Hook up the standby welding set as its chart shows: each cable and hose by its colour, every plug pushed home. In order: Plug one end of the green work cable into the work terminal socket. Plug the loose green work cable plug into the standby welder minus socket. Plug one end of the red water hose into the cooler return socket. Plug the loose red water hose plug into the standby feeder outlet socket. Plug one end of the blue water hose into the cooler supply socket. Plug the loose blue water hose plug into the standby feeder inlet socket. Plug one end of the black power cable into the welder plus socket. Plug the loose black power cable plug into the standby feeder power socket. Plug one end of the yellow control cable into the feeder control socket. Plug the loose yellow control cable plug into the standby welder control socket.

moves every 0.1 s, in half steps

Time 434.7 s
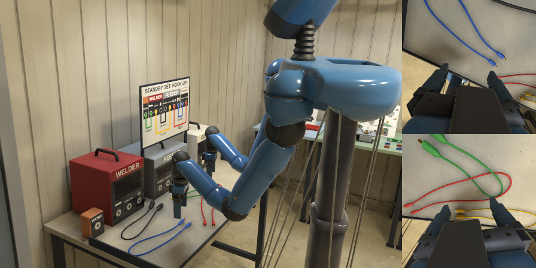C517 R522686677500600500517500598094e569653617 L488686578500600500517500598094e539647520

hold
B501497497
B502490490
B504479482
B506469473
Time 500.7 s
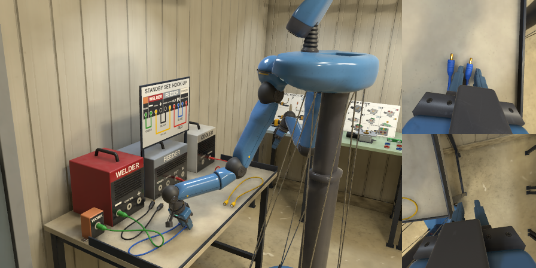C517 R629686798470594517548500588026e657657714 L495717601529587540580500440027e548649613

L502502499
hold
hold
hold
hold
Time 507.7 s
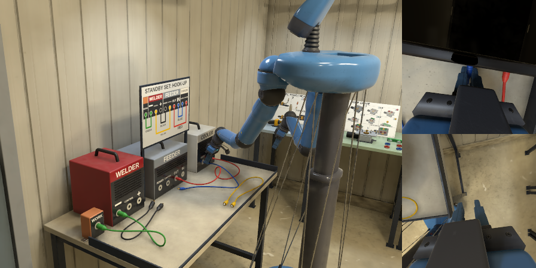C517 R630686798470594517548500588026e657657714 L517705770465592520550500587013e564637684

hold
L489500505
hold
L487500506
L481500512
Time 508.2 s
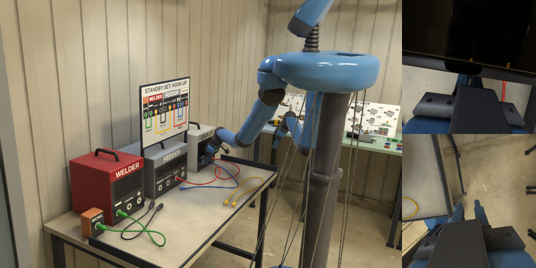C517 R630686798470594517548500588026e657657714 L517705770465592520550500587013e564637685

L474498515
L467498519
L465498520
L474498515
L479498513
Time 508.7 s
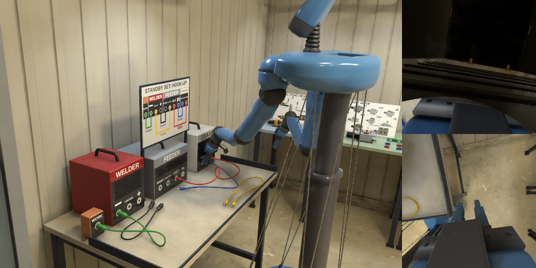C517 R631685798469594517548500588026e657657714 L516705770467593518550501587013e562634687

L491498504
L500498500
L502498499
hold
hold
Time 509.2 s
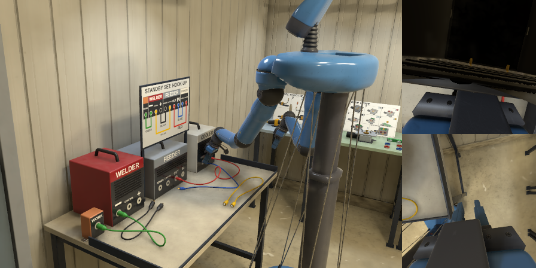C517 R629686799470594517548500588026e657657714 L516705770465592520550500587013e563637685

hold
L502496499501500502514
hold
hold
hold
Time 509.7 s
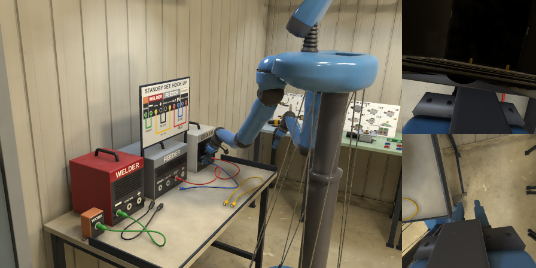C517 R629686799470594517548500588026e657657714 L516705770465591520550500587019e564637684

L502498499
hold
L500498500
L504486498
L506474495
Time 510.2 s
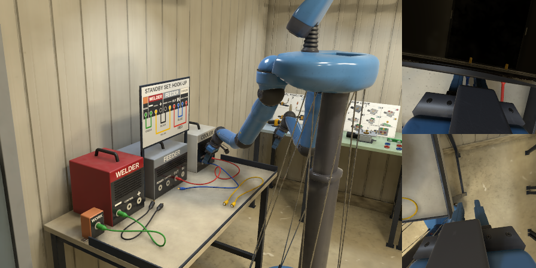C517 R630686798470594517548500588026e657657714 L516704770464591520550500587027e564638684

L509458487500498500500
L509450478500494500497
L499464458499486498500
L486486433498478496500
L474498408498470496500
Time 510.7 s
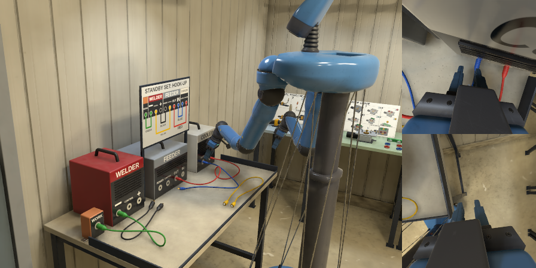C517 R630686798470594517548500588026e657657714 L517694760464592517541499591026e566644676

L469502390496462497500
L468502382498460496500
L467500380498460496500
L468500379498458496500
L470502383498458496500
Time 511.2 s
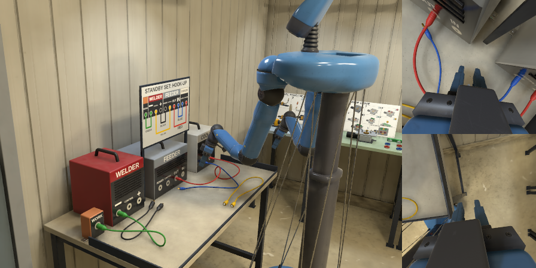C517 R629686798470594517548500588026e657657714 L508694728464593502504499600024e568652658

L472508391498462496500
L474516403499466498500
L481532431499476498500
L490544458499486498500
L496540479500492500500
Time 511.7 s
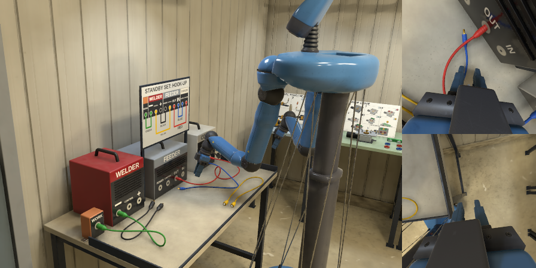C517 R629686798470594517548500588026e657657714 L502701706467594493478500598024e570655647

L499528494
L500514500
hold
hold
hold
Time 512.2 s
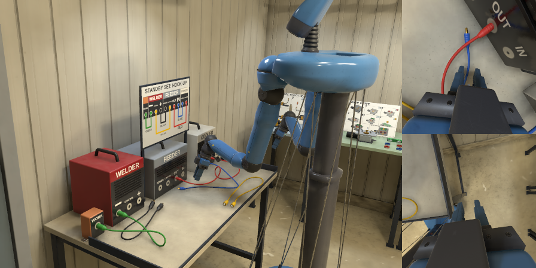C517 R629686798470594517548500588026e657657714 L502705705467594492477500597024e571655647

L501512502
L499526503
L499540503
L500548500
L500542500
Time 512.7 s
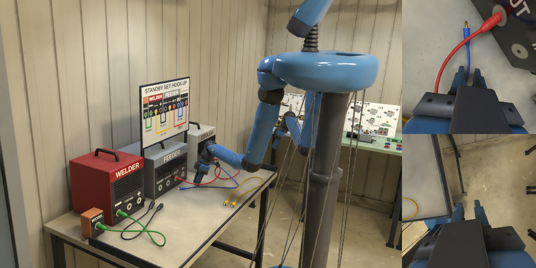C517 R629686798470594517548500588026e657657714 L502715706467594492477500597024e570655647

L500530500500500500500
L502514499
hold
L500500500
hold
L500500500500500500476
hold
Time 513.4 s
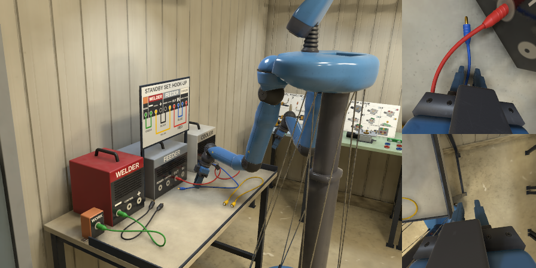C517 R630686798470594517548500588026e657657714 L502717706467594492477500597024e570655647

hold
hold
hold
hold
hold
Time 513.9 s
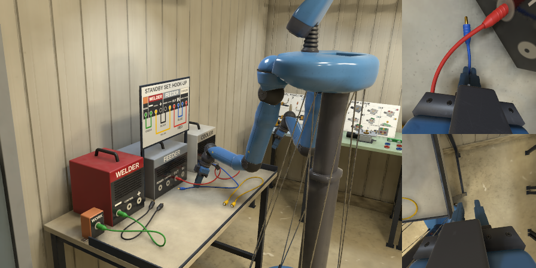C517 R629686798470594517548500588026e657657714 L502717706467594492477500597005e570655647

hold
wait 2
L503494501500502500500
L510490506500508500500
L526492516500518500500
L542498526500528500500
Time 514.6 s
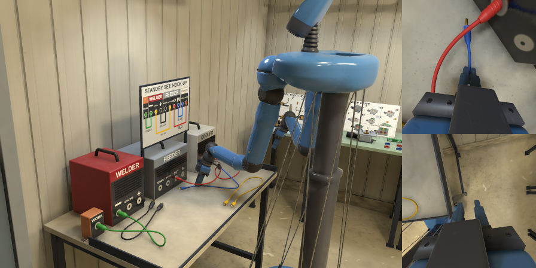C517 R629686798470594517548500588026e657657714 L504716707466594494481500598005e572655646

L552502532500536500500
L553502534500538500500
L540502527500530500500
L524500517500518500500
L513502507
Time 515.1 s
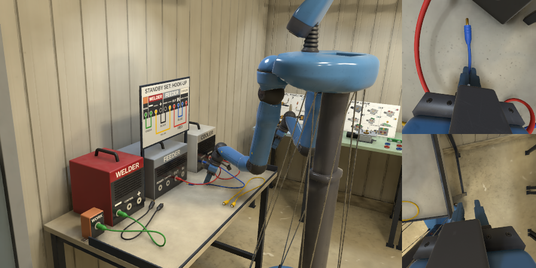C517 R630686798470594517548500588026e657657714 L516716715465594503511500599005e576656643

L504502503502502499500
L500500500
hold
L500498500500500500540
hold
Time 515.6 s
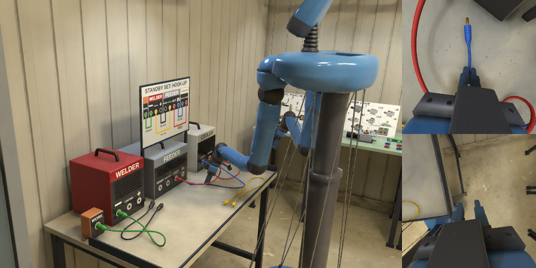C517 R629686798470594517548500588026e657657714 L517717715466594505513500599005e576656643

hold
hold
hold
hold
hold
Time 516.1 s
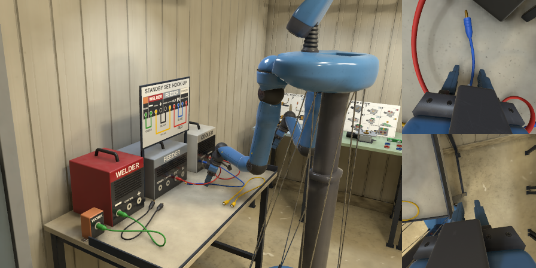C517 R629686798470594517548500588026e657657714 L517716716466594505513500599045e576656643

hold
L502498499
L505484497
L509468496
L510448493
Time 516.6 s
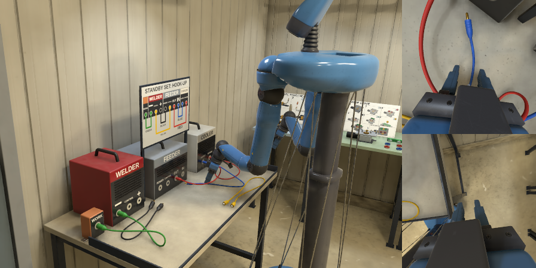C517 R629686798470594517548500588026e657657714 L518711715466594505513500599045e577657642

L505434493498498501482
L482428496499492503500
L453432499501486506500
L421460499499478512500
L405494498498474514500
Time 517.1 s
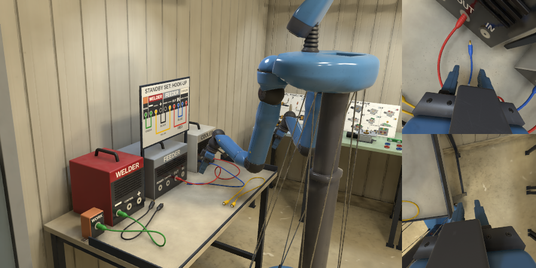C517 R630686798470594517548500588026e657657714 L509696714461592501503500600045e573656646

L420528498499478512500
L448550499500486509500
L477548498
L495532498501498502500
L502516499
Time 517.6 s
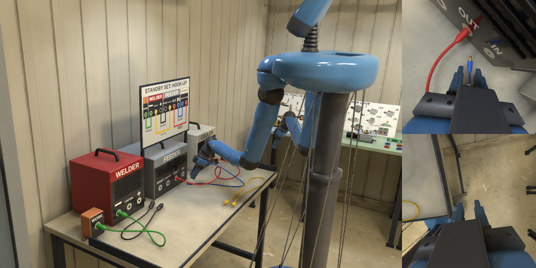C517 R629686798470594517548500588026e657657714 L496706714456589495490500600027e569654651

hold
hold
hold
L490508503499490512500
L482516505497480521500
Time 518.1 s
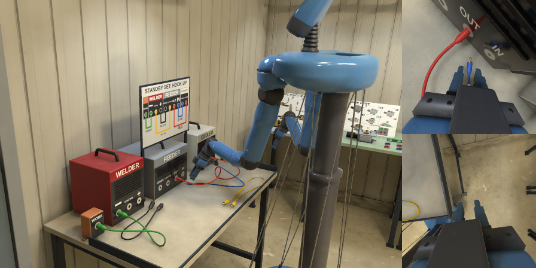C517 R629686798470594517548500588026e657657714 L495708714452588494487500599027e569654652

L486528503496482520500
L491538500498488514500
L496536500499494507500
L498526501
L500512500
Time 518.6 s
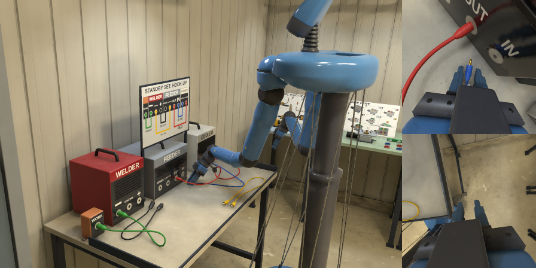C517 R629686798470594517548500588026e657657714 L493716714444582487477500597027e567653656

L502502499500500500473
L502500499
hold
hold
hold
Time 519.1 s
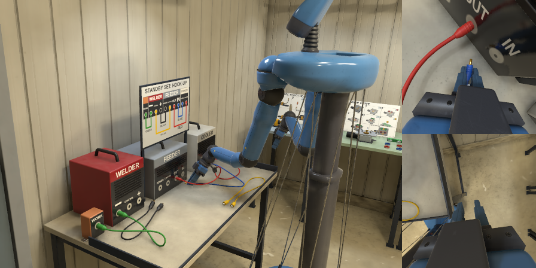C517 R629686798470594517548500588026e657657714 L493716714444582487477500597014e567653656

hold
L499498498
L500488500
L500472500
L500448500
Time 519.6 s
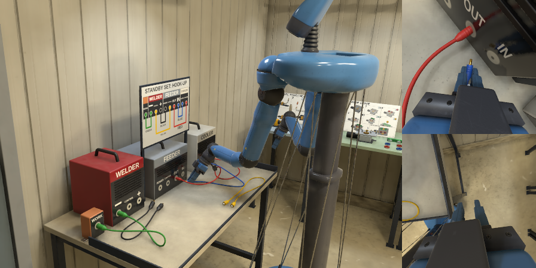C517 R629686798470594517548500588026e657657714 L493712714444582487477500597013e568653655

L500430500500502500500
L499424498499506498500
L497430495501514497500
L495450489501528493500
L493470486499540489500
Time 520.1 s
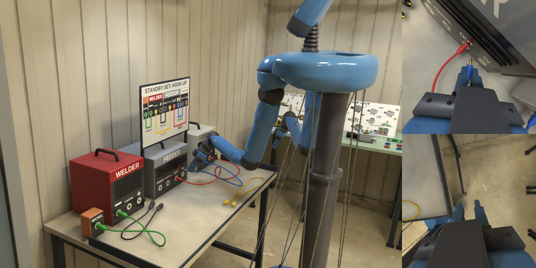C517 R630686799470594517548500588026e657657714 L492695713446584497494500600013e569654651

L492488484499546489500
L493498481498552487500
L493500481498552487500
L494502483498548487500
L497504486496540491500
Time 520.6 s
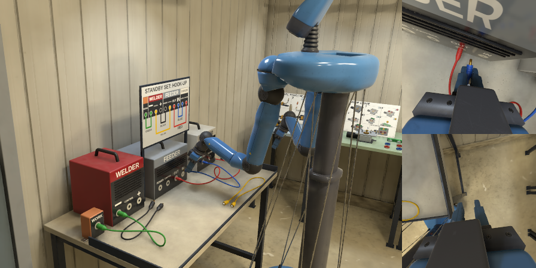C517 R629686798470594517548500588026e657657714 L491694708460590518540500592013e570656643

L499504489496528493500
L499506494498516496500
L498506496499506498500
hold
hold
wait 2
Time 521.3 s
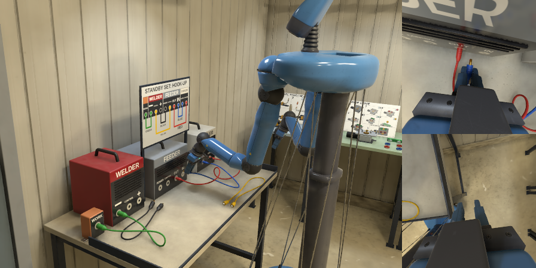C517 R629686798470594517548500588026e657657714 L490696707465591520549500587013e570656642

L506502513
L511508526
L510522538497500499500
L506534544
L499536534499502498500
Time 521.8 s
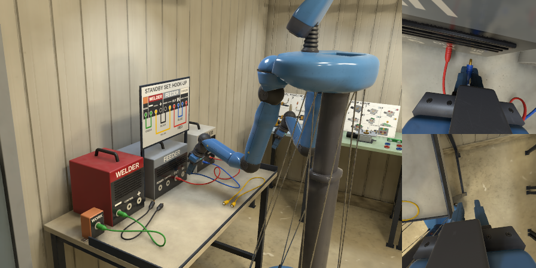C517 R630686798470594517548500588026e657657714 L492700715465592519549501587013e568655646

L493532517
L488518508502500499500
L487506506
L486500507
L484498508
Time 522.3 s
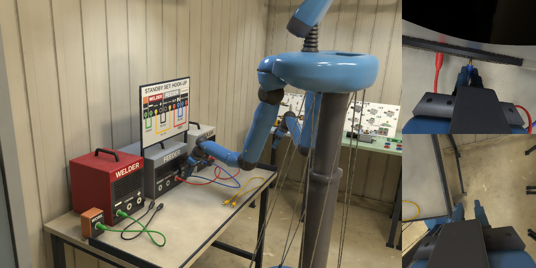C517 R629686798470594517548500588026e657657714 L489705718466592520549500587013e565654649

L484500508
L482500509
L486500507
hold
hold
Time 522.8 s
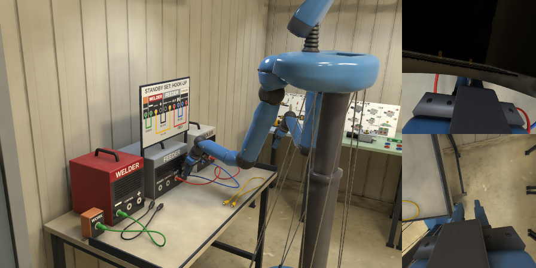C517 R630686798470594517548500588026e657657714 L488705719467592519550500587013e563653651

L482500509
L474498515
L471498517
L472498516
L476498514
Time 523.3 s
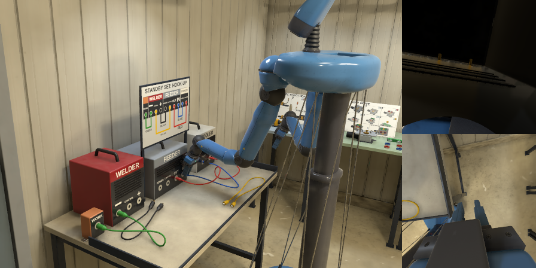C517 R630685798469594517548500588026e657657714 L486705720468593518550500587013e561652653

L482498509
L493498504
L504498498
L504496498
L504496498
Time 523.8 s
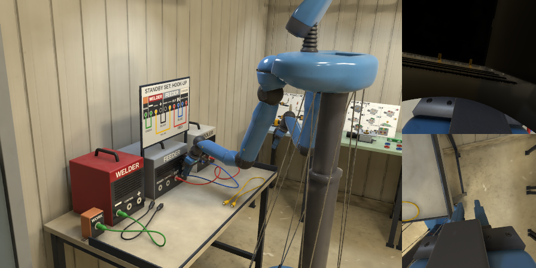C517 R629686799470594517548500588026e657657714 L486705720466592519549500587013e563653651

hold
hold
L502498499500500500500 B500500500
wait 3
L502498499500500500513
hold
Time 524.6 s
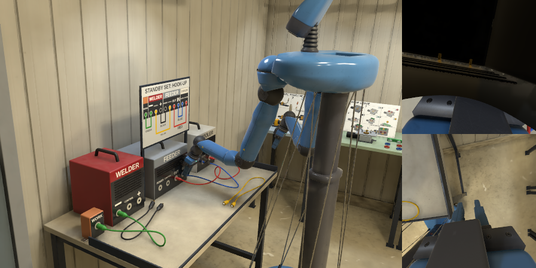C517 R629686799470594517548500588026e657657714 L486705720466592519549500587013e562653651

hold
hold
hold
hold
hold
L504488498
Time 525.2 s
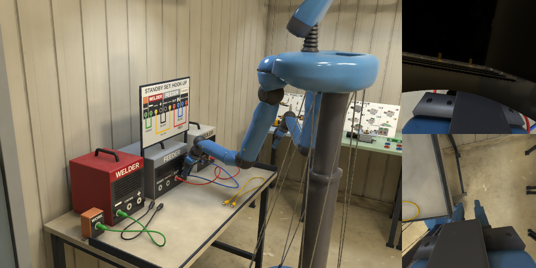C517 R629686799470594517548500588026e657657714 L487705720466592519549500587026e563653651

L511470495501500502500
L512458487501502502500
L505452479500504500515
L487466457500512500500
L467488434500520500500
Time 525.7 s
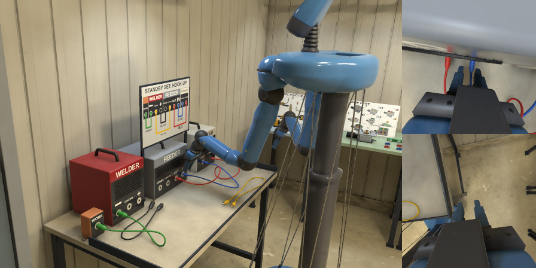C517 R630686799470594517548500588026e657657714 L487695714466592521554500584026e565654648

L452498414500528500500
L443500399500534500500
L439500392500534500500
L441500391500534500500
L442500393499536503500
